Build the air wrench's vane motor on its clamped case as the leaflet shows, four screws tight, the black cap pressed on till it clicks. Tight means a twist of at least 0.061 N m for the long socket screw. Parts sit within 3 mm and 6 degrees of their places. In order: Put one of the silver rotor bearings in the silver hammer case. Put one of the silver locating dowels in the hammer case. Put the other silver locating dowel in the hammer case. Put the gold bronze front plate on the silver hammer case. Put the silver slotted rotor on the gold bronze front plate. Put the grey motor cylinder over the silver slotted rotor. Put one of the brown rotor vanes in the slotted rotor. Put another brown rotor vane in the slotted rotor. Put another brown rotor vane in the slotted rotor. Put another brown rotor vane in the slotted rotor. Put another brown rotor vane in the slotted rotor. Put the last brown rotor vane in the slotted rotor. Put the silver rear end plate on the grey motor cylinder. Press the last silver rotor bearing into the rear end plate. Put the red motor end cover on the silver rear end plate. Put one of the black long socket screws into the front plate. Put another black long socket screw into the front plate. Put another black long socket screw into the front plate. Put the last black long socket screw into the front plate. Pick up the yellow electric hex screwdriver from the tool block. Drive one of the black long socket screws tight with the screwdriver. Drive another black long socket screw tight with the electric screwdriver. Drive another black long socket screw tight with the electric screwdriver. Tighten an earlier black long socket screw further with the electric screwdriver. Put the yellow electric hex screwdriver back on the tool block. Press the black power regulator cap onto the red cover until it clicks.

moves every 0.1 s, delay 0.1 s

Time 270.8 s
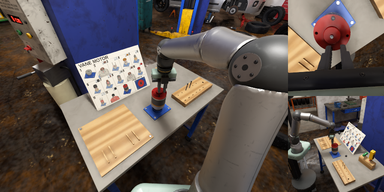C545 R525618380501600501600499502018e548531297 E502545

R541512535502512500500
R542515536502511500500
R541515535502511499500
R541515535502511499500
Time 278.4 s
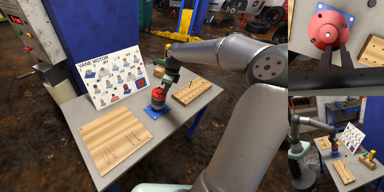C545 R529623382493600504545500589017e560535299 E502545

R516479514499520499507
R527491524498524499500
R537507532498525499500
R541515536498525499500
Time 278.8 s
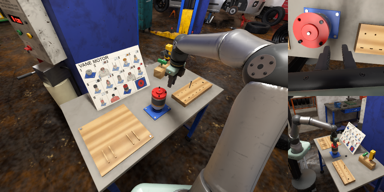C545 R538618390495600503569501572024e560536302 E502545

R541516535499525499500
R541516535499525499500
R541515535499525499500
R541515535499525499500
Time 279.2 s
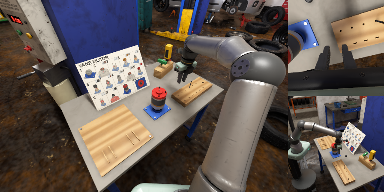C545 R559626408497600502593502536024e565550318 E502545

R540515535499525499500
R540516536499524499500
R538516533499523498500
R526519522499519498500
